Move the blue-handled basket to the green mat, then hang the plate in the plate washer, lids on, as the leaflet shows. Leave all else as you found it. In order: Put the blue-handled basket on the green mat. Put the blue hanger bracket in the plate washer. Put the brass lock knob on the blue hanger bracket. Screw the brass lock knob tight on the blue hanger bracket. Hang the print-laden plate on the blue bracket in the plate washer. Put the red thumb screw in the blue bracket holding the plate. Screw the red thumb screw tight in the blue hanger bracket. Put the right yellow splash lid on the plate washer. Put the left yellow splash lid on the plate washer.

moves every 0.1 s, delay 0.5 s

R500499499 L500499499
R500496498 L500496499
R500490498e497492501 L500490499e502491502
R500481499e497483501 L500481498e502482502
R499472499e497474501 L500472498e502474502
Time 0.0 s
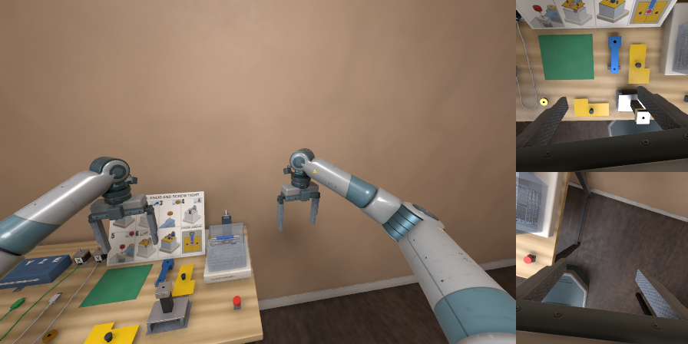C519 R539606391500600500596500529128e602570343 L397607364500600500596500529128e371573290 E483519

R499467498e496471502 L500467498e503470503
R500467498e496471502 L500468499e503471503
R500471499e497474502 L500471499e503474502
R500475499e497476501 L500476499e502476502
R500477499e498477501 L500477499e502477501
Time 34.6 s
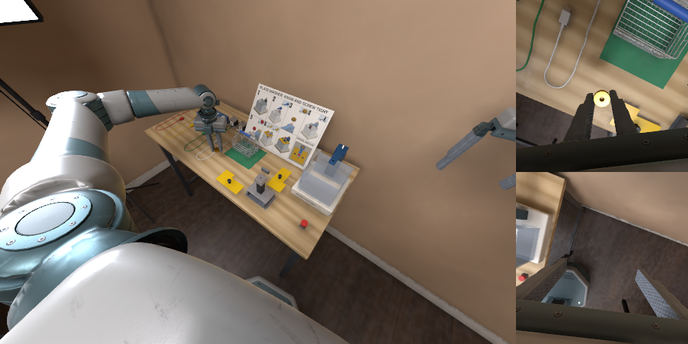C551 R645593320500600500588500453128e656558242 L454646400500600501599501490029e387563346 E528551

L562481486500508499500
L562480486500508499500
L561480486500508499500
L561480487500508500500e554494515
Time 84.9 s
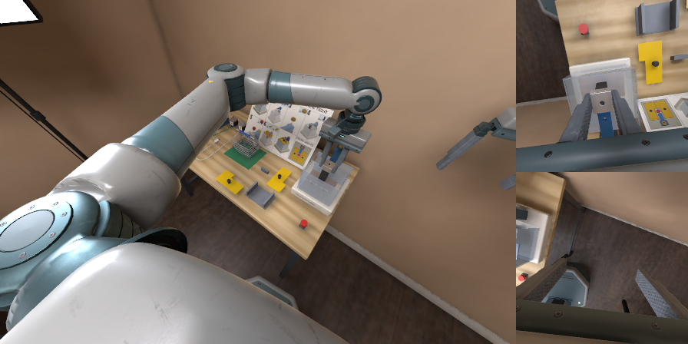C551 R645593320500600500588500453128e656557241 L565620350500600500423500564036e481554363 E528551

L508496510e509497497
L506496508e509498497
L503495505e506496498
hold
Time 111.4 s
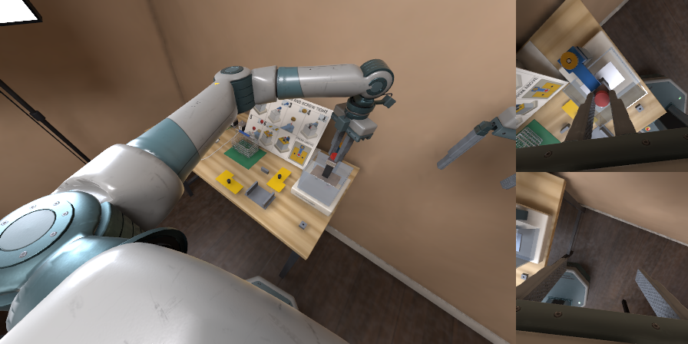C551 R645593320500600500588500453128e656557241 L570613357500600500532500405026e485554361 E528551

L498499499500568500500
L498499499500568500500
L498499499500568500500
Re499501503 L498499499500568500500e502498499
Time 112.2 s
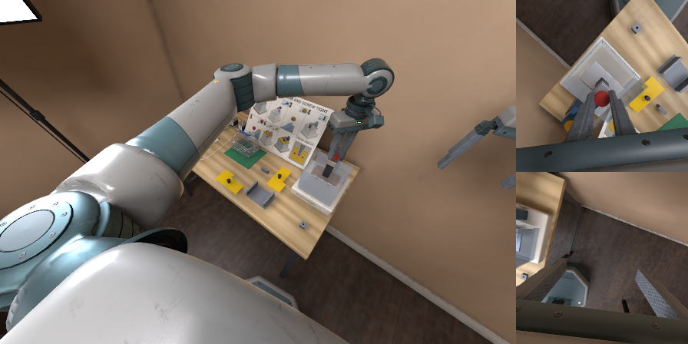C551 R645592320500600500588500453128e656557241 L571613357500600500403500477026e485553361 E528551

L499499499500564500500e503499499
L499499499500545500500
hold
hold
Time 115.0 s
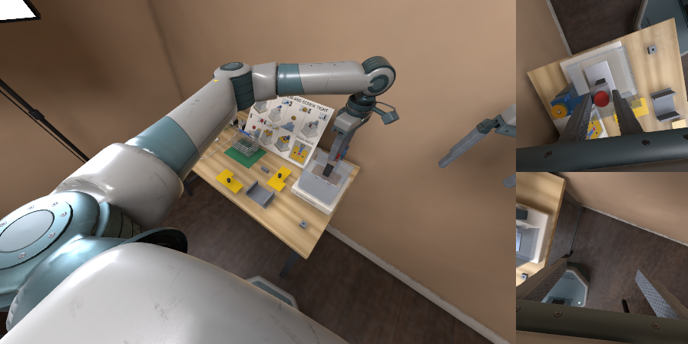C551 R645592320500600500588500453128e656556242 L571612357500600500430500429038e485553362 E528551

L499499499500432500500
L498498500500433500500
L498499499500433500500e503502499
L498499499500432499500
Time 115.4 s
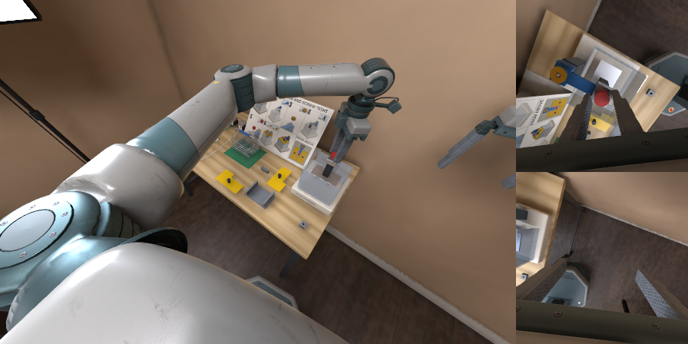C551 R645592320500600500588500453128e656556241 L570613357500600500496500400038e485554362 E528551

L499499499500432499500
L499499500500432499500
L499499500500432500500e502501499
L498500499500432500500
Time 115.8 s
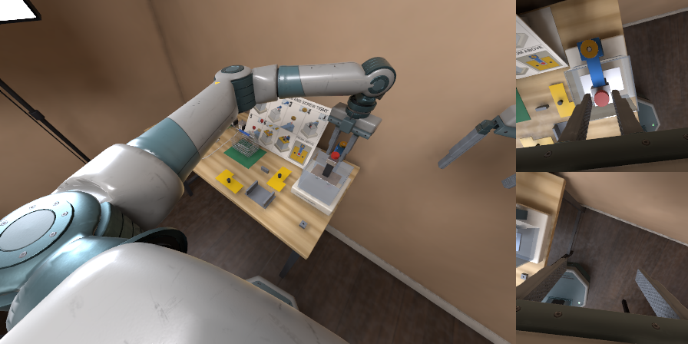C551 R645592320500600500588500453128e656556241 L570612357500600500578501437038e486554361 E528551

L498499499500432500500
L498499499500433500500
L498499500500445500500
L499499500500467500500
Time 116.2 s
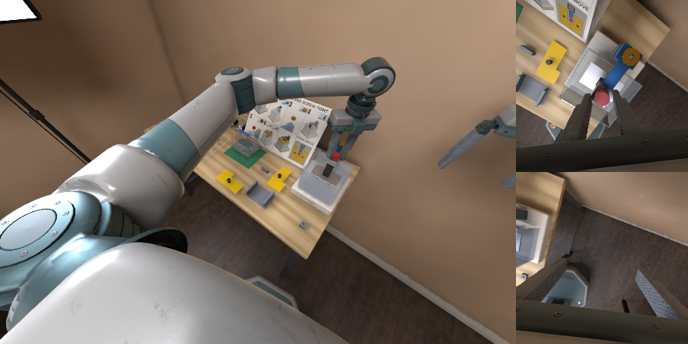C551 R645592320500600500588500453128e656556241 L571612357500600500599500516038e486555361 E528551

hold
L499499499
L498499499500500499462
hold
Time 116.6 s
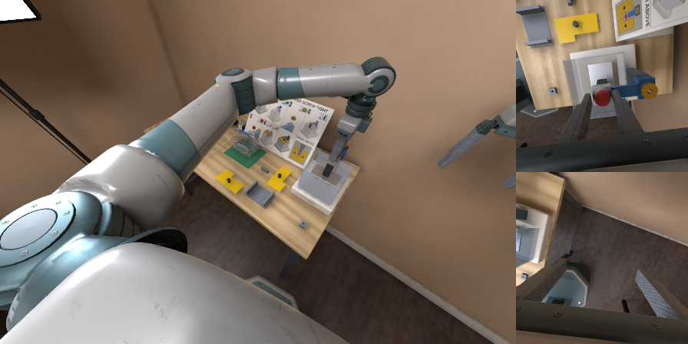C551 R645592320500600500588500453128e656556241 L570612357500600500563500578038e486556361 E528551

L498499499500500500500
hold
L498499499500513500500
L498499499500535500500e500496500
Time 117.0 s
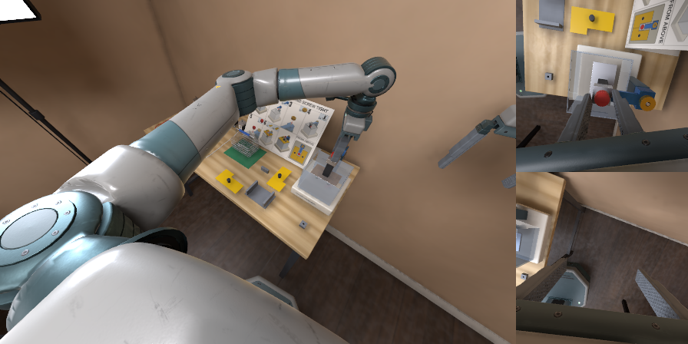C551 R645592320500600500588500453128e656556241 L570612357499600500538500593037e486556361 E528551

L498499499500555500500
L498499499500564500500
L498499499500567500500
L498499499500568500500e503498499
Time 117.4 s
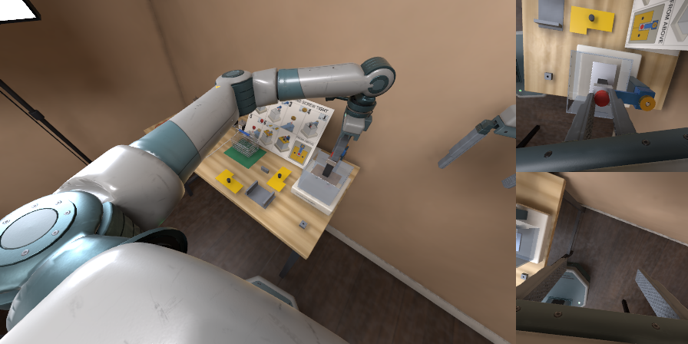C551 R645592320500600500588500453128e656556241 L570612357500600500538500592026e486557361 E528551

L498499499500568500500
L498499499500568500500
L498499499500568500500
L498499499500568500500e501497500
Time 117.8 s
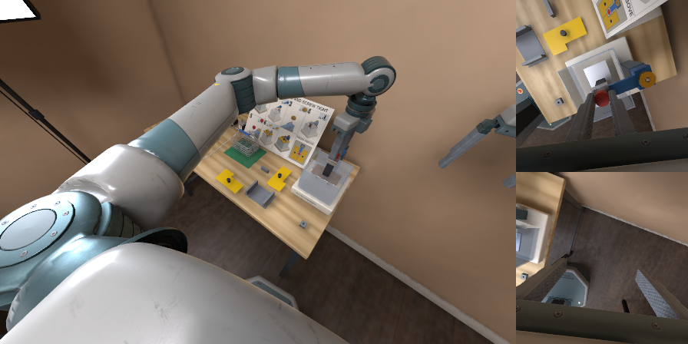C551 R645591320500600500588500453128e656556241 L570612357500600500586500551026e486555361 E528551

L498499499500568500500
L499499499500567500500
L499499499500567500500
L499499499500568500500e503499499
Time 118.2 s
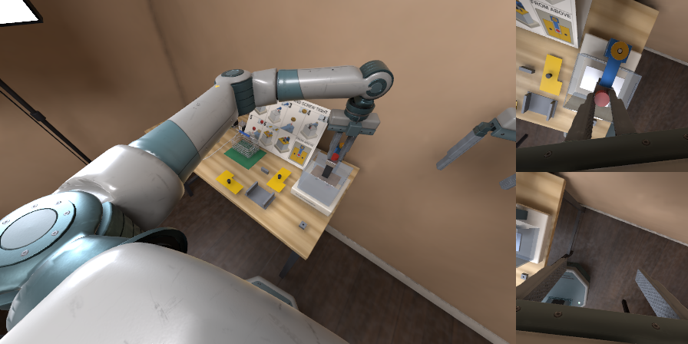C551 R645593320500600500588500453128e656557241 L570614357500600500595500470026e486556361 E528551

L499499499500568500500
L499499499500568500500
L499499499500568500500e503498499
L498499499500568500500
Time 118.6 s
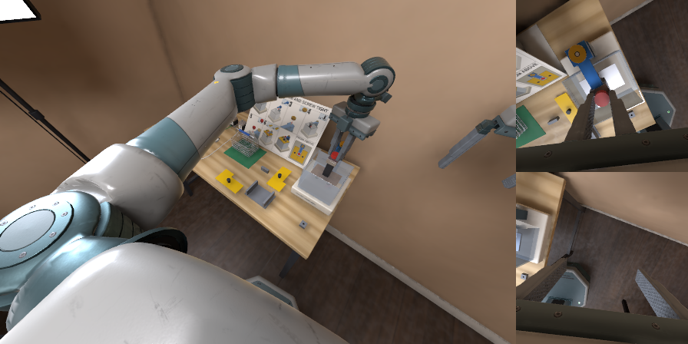C551 R645592320500600500588500453128e656556241 L570612357500600500542500409026e485554362 E528551

L498499499500568500500
L498499499500568500500
L498499498500568500500
L498499498500568500500e502496500
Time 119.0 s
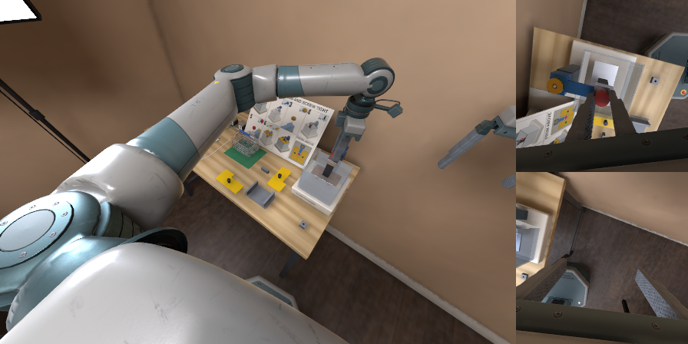C551 R645592320500600500588500453128e656556241 L571613357500600500461500408026e486554361 E528551

L498499498500568500500
L498499498500568500500
L498499498500568500500
L498499498500568500500
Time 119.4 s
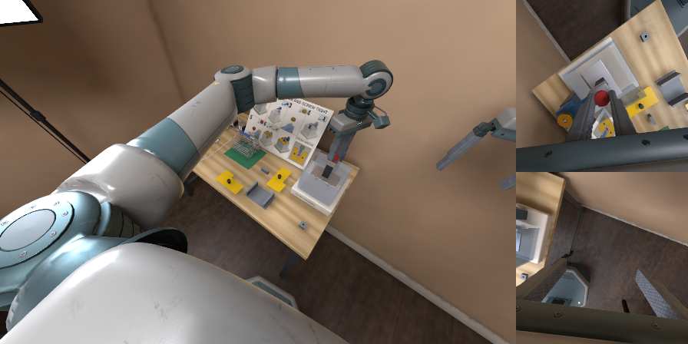C551 R645593320500600500588500453128e656557241 L570614357500600500406500467026e485554361 E528551

L498499498500568500500e503500499
L498499499500567500500
L498499499500555500500
L498499499500533500500
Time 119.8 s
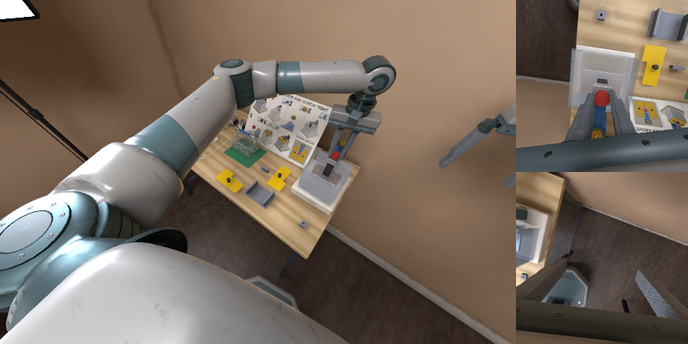C551 R645591319500600500588500453128e656556241 L570612357500600500408500539026e485551361 E528551

hold
hold
hold
hold
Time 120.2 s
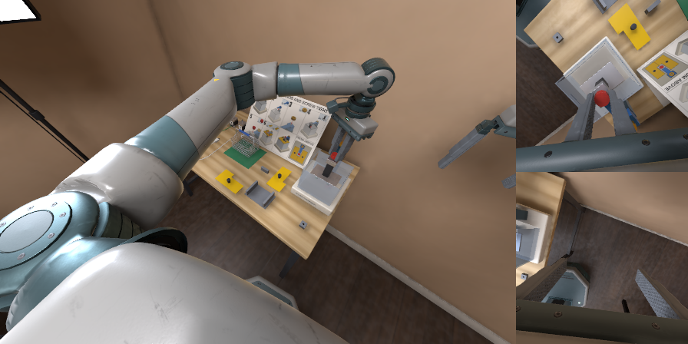C551 R645592320500600500588500453128e656556241 L570613357500600500476500597026e485552361 E528551

L498499499500500500515
L498499499500500500512
hold
hold
L499499499500487500500
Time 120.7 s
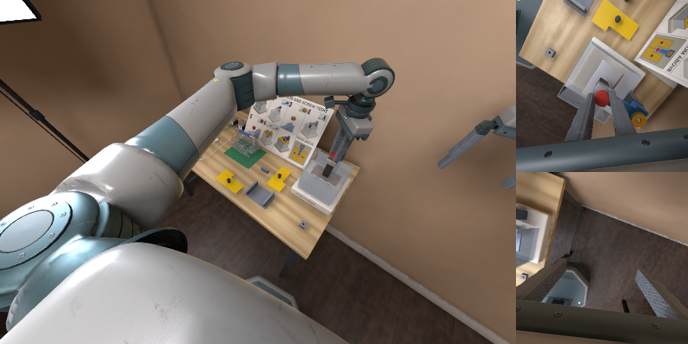C551 R645592320500600500588500453128e656556241 L570613357500600500495500600026e485552361 E528551

L499499499500465500500e502498500
L499499499500446500500
L498499500500436500500
L498498500500433500500
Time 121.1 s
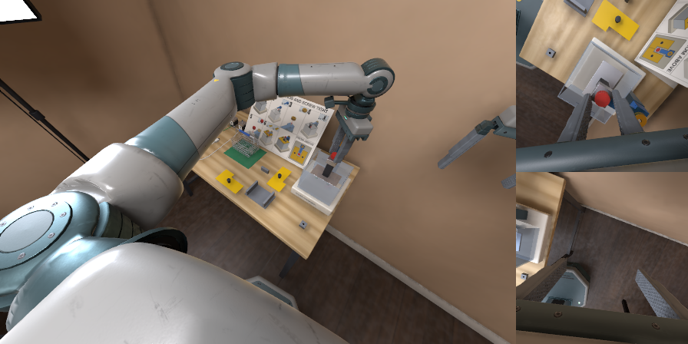C551 R645592320500600500588500453128e656556241 L570613357500600500495500600038e485552362 E528551

L498499500500432500500
L499499499501432500500e503501499
L499499499501432500500
L499499499500432500500
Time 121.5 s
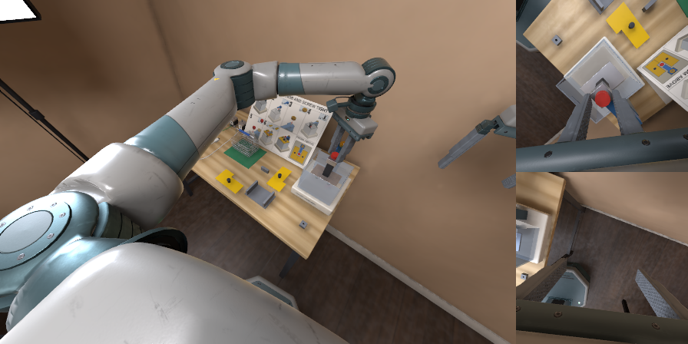C551 R645592320500600500588500453128e656556241 L571613357500600500471500596038e486551362 E528551

L498499499500432500500e500501500
L498499500500432500500
L498499500500432500500
L499499500500432500500
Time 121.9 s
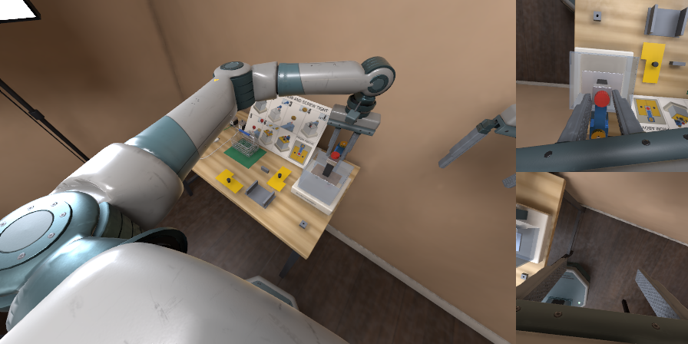C551 R645591320500600500588500453128e656556242 L570612357500600499410500544038e485552362 E528551

L499499499500432500500
L499499499500433500500e502502499
L498499499500433500500
L498499499500432500500
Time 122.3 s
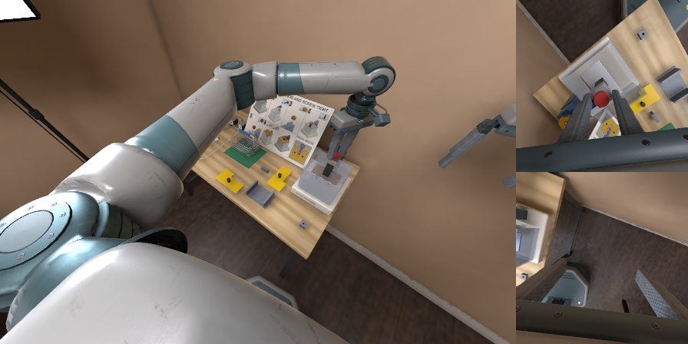C551 R645591320500600500588500453128e656556242 L570612357500600500407500463038e485552362 E528551

L498500499500432500500
L499499500500432500500e503501499
L499499500500432500500
L499498500500432500500
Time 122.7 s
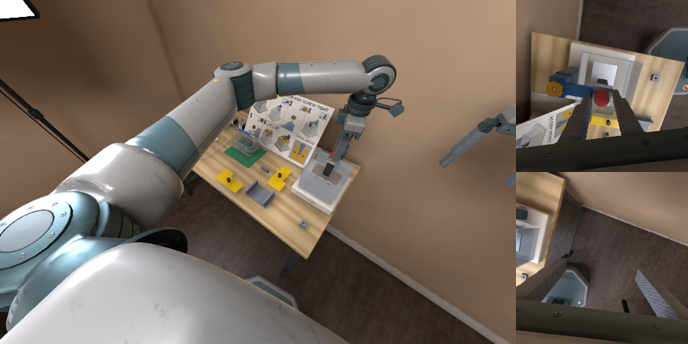C551 R645591320500600500588500453128e656556242 L571612357500600500475500403038e486552362 E528551

L498499499500432500500
L498499499500433500500e503502499
L498499499500433500500
L499499499500432500500
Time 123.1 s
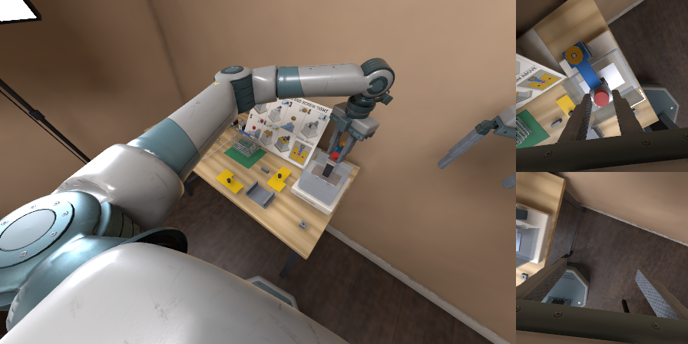C551 R645592320500600500588500453128e656556241 L570613357500600500555500416038e486554361 E528551

L499499499500432499500
L499500499500432500500e502504499
L498499500500432500500
L498499500500445500500
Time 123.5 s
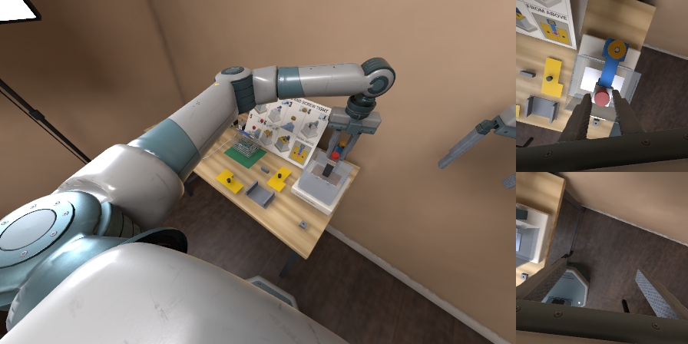C551 R645592320500600500588500453128e656556241 L570613357500600500599500485038e486555361 E528551

L498499500500467500500
hold
hold
L499499499501500500462
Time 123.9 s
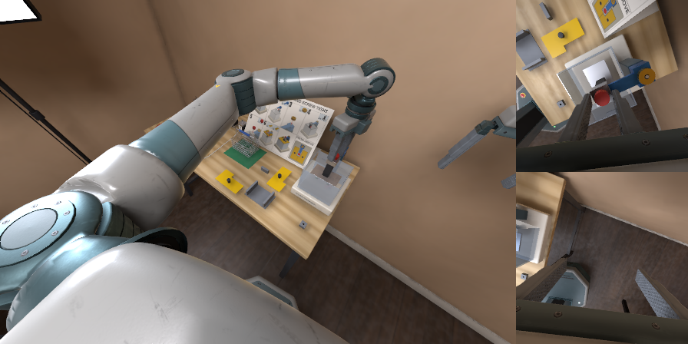C551 R645592320500600500588500453128e656556241 L571613357500600500578500563038e486556361 E528551

hold
hold
hold
L499498499500512499500
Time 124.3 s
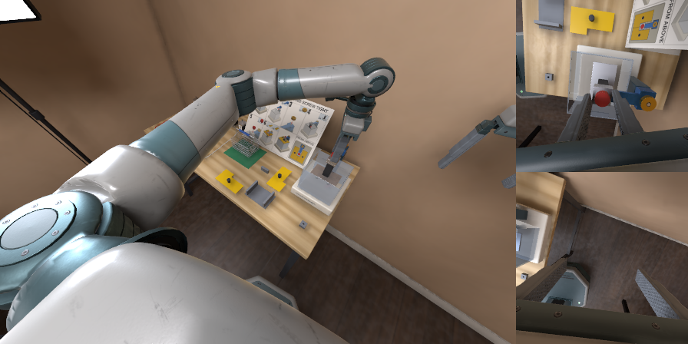C551 R645592320500600500588500453128e656556241 L570613357500600499539501592038e486557361 E528551

L499498499500534499500
L499498499500554500500e502497499
Re499501502 L499498499500564500500
L499498499500566500500e500495500
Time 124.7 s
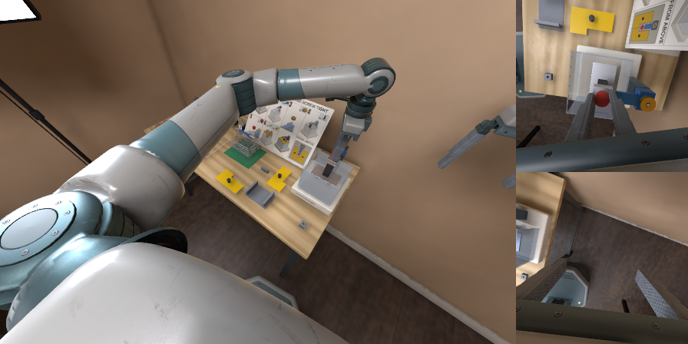C551 R645592320500600500588500453128e656556241 L570613357499600500538500593026e486556361 E528551

L499498498500566500500
L498498498500566500500
L498498498500567500500
L498498498500567500500e500496500
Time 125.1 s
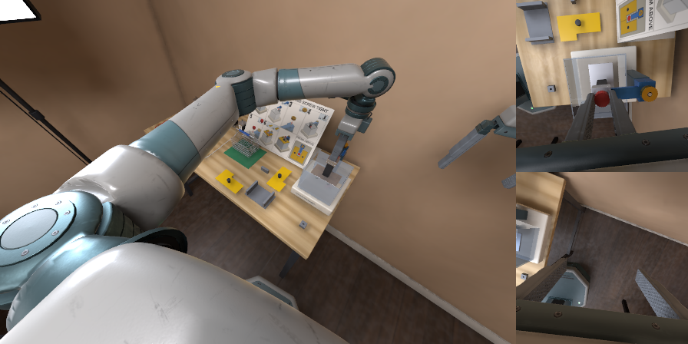C551 R645592320500600500588500453128e656556241 L570613357499600500566500575026e486556361 E528551

L498498498500567500500
L498498498500567500500
L498498498500567500500
L498498498500567500500
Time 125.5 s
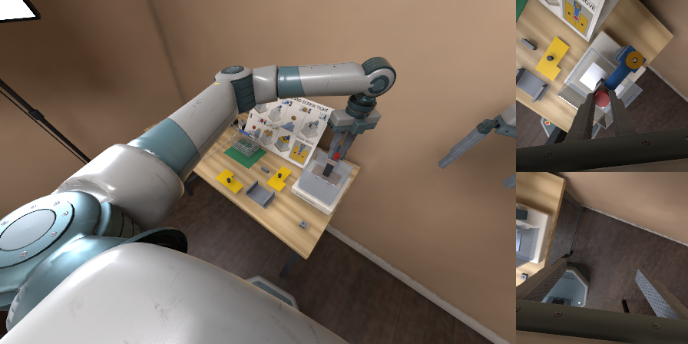C551 R645591319500600500588500453128e656556241 L570612357500600500600500504026e486554361 E528551

L498498499500567500500e504499499
L498498499500566501500
L498498499500566501500
L498498499500566500500e503497500
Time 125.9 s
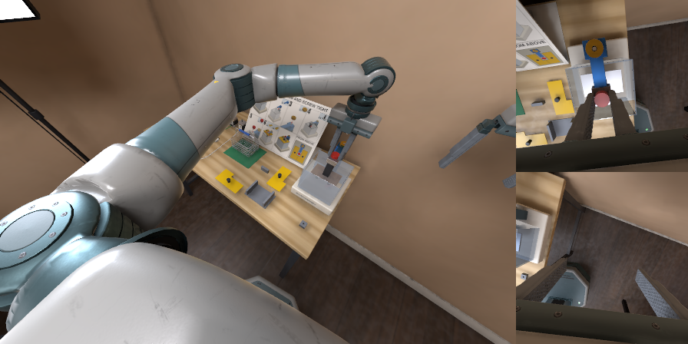C551 R645591319500600500588500453128e656556241 L570612357500600500570500429026e485553361 E528551

L498498499500567500500
L498498499500567500500
L498498499500567500500
L498498499500567500500e503496499
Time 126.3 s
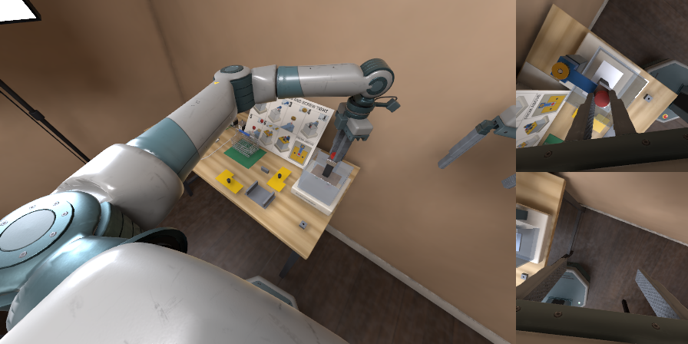C551 R645592320500600500588500453128e656557241 L571614357501600500496500400026e485554361 E528551

L498498499500567500500
L498498499500567500500
L498498499500567500500
L498498499500568500500
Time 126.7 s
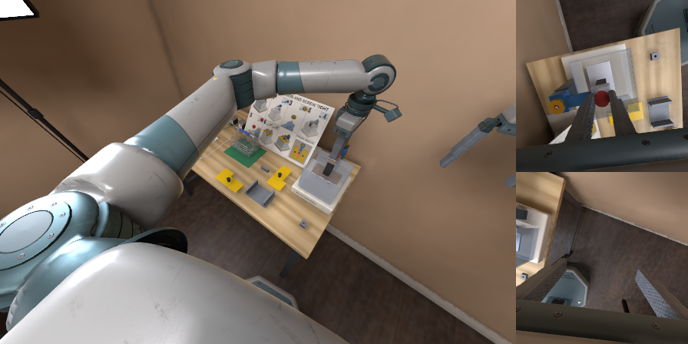C551 R645590319500600500588500453128e655556242 L570611357500600500424500435026e485551362 E528551

L498498499500568500500e503500499
L499499499500557500500
L499499499500534500500
L499499499500515499500
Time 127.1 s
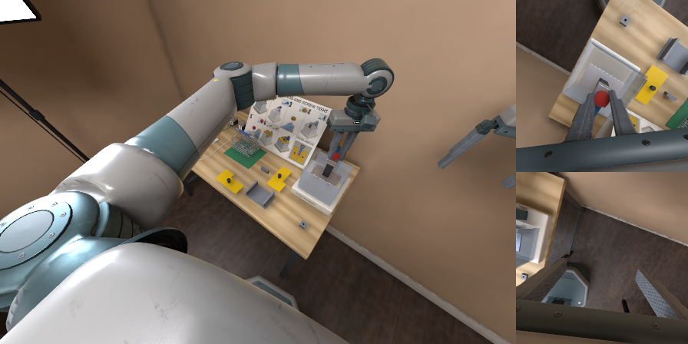C551 R645592320500600500588500453128e656556241 L570613357500600500401500510026e485552362 E528551

hold
hold
hold
L499499499500502500514
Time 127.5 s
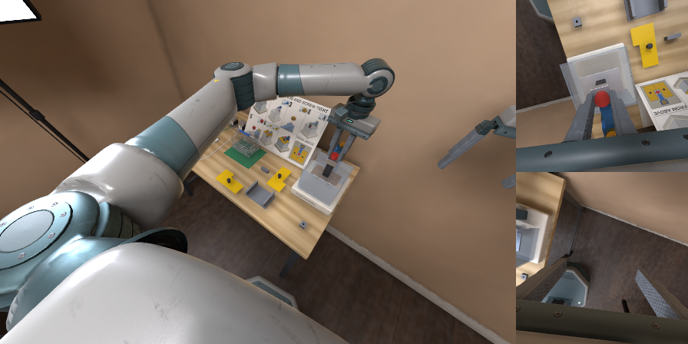C551 R645592320500600500588500453128e656556241 L570613357499600500436500577027e486552361 E528551

L499499499500502500512
hold
hold
L498496500
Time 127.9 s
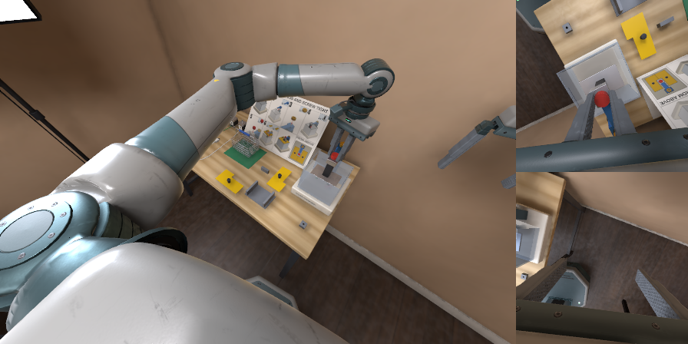C551 R645592320500600500588500453128e656557241 L570613357500600500446500584027e486552362 E528551

L498490500
L496481500500499500500
L493471500500498500503
L481475501500497500500e486486504
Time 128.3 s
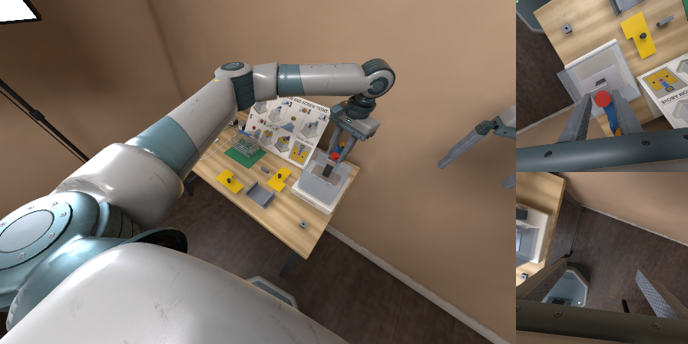C551 R645592320500600500588500453128e656557241 L571613357500600500447500585039e486552362 E528551

L462493503500496500495e467495510
L446512505500495500500
L439522506500494500500
L438526505499494500500
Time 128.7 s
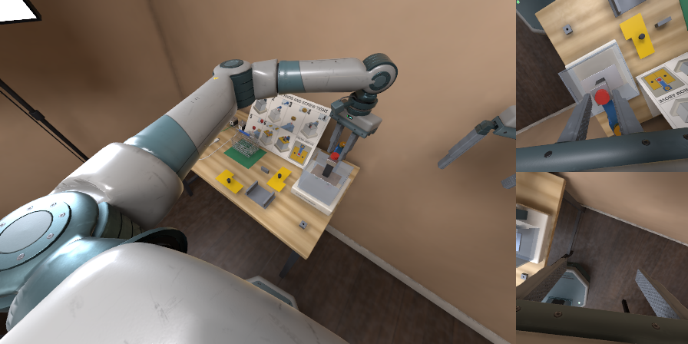C551 R645592320500600500588500453128e656557241 L570609357500600500447500585041e486551362 E528551

L439527504499495500500
L439526504499495500500
L439526505500495500500
L438526505500494501500
